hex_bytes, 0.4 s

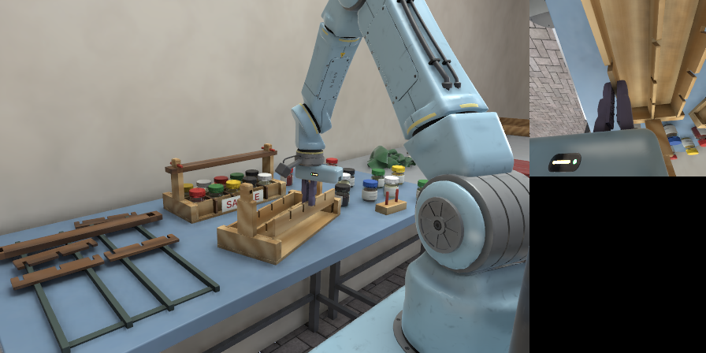R 103 294 870, -1 100 -4, -84 1 54, 5. Base. Camera 383, 0 26 97, 100 0 0

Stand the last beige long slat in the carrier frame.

7F47FC85D8077DA804FFF800800800
